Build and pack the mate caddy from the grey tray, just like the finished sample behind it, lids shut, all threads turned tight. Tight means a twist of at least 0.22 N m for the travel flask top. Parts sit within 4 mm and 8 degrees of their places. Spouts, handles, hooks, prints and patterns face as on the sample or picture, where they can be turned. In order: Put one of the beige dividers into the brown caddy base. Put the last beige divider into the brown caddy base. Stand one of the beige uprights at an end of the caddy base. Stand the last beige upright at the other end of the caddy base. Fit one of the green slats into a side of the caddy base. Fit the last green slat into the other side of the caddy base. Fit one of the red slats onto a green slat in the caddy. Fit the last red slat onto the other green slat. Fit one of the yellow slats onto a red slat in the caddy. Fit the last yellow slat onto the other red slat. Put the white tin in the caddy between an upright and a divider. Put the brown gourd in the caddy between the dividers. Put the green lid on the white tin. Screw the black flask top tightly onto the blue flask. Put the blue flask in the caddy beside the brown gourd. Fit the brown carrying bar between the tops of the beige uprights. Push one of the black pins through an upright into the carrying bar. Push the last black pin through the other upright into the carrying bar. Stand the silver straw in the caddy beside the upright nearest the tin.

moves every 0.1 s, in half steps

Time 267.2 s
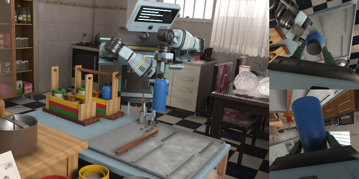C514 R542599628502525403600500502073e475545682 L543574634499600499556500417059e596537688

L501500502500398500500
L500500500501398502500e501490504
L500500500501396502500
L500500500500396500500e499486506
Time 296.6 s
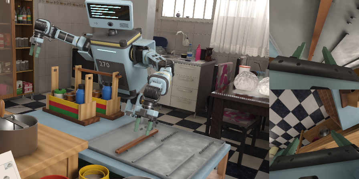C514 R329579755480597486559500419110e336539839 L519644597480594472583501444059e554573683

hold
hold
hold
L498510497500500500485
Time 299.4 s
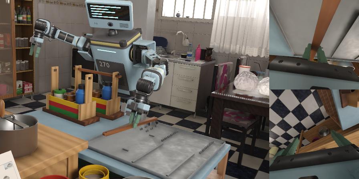C514 R329579755480597486559500419110e336539839 L504633595476594477570501428021e544570679

L416432520503532498500
L415436528500530497500
L415438533500530497500e474468491
L416440537503530498500e472468495
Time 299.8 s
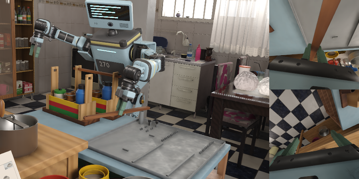C514 R329579755480597486559500419110e336539839 L488621600474595483553500415021e539564678

L417442541502530499500e473472492
L419444545502532499500e472476495
L420442549502532499500e471474496
L420446554500530497500e468472496
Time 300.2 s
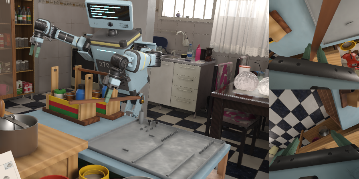C514 R329579755480597486559500419110e336539839 L468606612472596492529500404021e532558677

L423448557500530497500
L424448558500532497500
L426450562500532497500
L428450565500530497500
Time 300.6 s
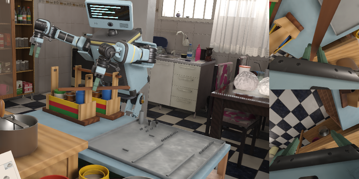C514 R329579755480597486559500419110e336539839 L452595625473596498506499400021e525553676

L431452568500530497500
L433454572500530497500e461470503
L435456575500530497500
L438458578500532497500
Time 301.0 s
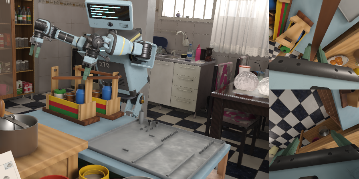C514 R329579755480597486559500419110e336539839 L438585641476597504482499402021e517547677

L440460581500532497500
L445464585502530499500e464476508
L448470590500530497500
L457480592499530498500
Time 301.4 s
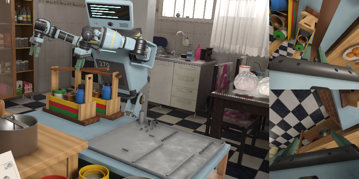C514 R329579755480597486559500419110e336539839 L426578660480598509460500408021e509543679

L466496590500530497500
L477508575502524499500
L487520555500518500500
L497530534500514500500e500508497
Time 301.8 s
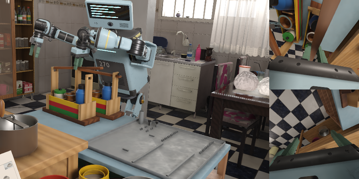C514 R329579755480597486559500419110e336539839 L421581675483598511445500417021e506543679

L500532517499512498500
L500520507
hold
hold
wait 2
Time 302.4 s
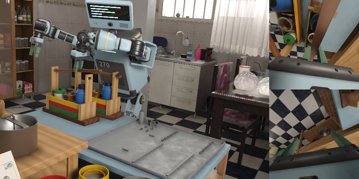C514 R329579755480597486559500419110e336539839 L422584676484598512442500419021e506545679

L500500497
hold
hold
hold
L495504503503500500500
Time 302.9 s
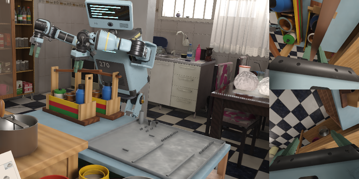C514 R329579755480597486559500419110e336539839 L422585676484598512442500419021e506545679

L492508506504500502500
L490510507
L492506506501500502500
L492504506501500502500
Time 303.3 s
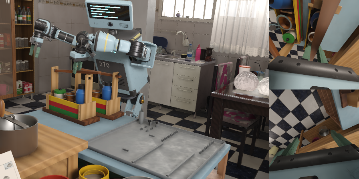C514 R329579755480597486559500419110e336539839 L420586677482598514442501419021e505546679

L491502504502500503500
L493502505
L496502505
L498500504
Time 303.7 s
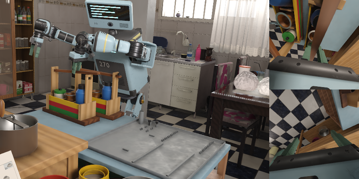C514 R329579755480597486559500419110e336539839 L418587678481597515442501419021e504547679

L498500501
hold
hold
L492500506
L482500513
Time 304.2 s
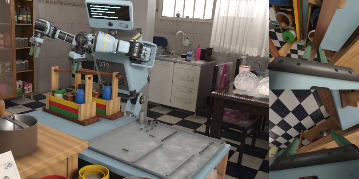C514 R329579755480597486559500419110e336539839 L418587679481597515442501419021e503547679

L474502518
L467504523
L462506526e464494511
L460506530
